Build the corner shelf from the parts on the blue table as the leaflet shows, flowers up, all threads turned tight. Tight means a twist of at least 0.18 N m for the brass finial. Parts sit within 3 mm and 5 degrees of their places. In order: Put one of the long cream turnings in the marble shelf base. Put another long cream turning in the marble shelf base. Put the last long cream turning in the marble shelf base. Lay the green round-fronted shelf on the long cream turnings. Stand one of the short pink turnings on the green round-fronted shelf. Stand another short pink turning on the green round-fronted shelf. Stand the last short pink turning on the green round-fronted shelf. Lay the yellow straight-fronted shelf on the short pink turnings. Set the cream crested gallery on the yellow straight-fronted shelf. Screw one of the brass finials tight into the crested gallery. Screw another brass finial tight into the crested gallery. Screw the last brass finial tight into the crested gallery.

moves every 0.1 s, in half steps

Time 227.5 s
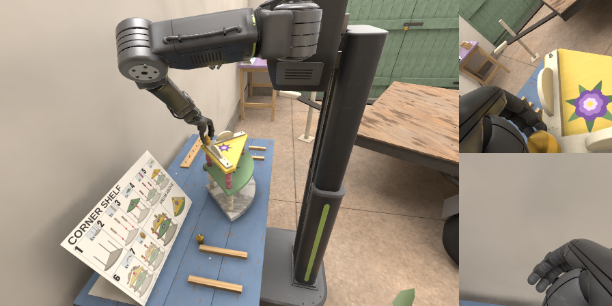C534 R478565541475584452411500546030t513518604i517561605m503560605r490561602l476562592e575492553 L473613445500600500451499413023t512480605i520445606m505443605r492466556l482467550e457519371

L504498499t501497499i500502499m500501500
Lt502492498i499503499m500502499r500500499
L503498497t502486497i499504499m500503498r500500498l500500498
Lt502484496i499506498m500504498r500500497
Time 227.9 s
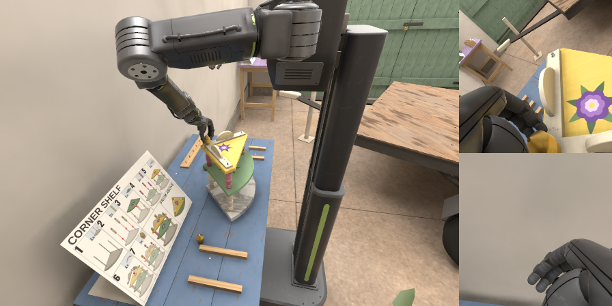C534 R478565541475584452411500546030t513518604i517561605m503560605r490561602l476562592e575492553 L473613445500600500453500412022t512479605i520445605m505444605r492466555l482467550e457519370

L504498499501508502500
L504498499501546502500m500505498r500500498l501500498
L504498499498590501500t502486497r500500498e507566506
L503498497500622500500m500504499r500500498l501500498
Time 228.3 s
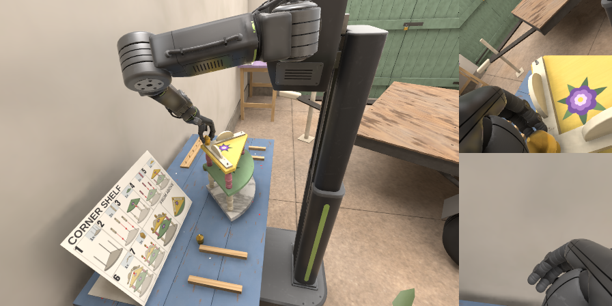C534 R478565541475584452411500546030t513518604i517561605m503560605r490561602l476562592e575492553 L473613444498600499428498431021t512478605i520445605m505445605r492466552l483467547e457525369

L504496499499636498500r499500498l500500498e502544576
L504496499501640497500
L504498499499642498500r500500498l500500498e506512615
L504498499499642498500e511498622
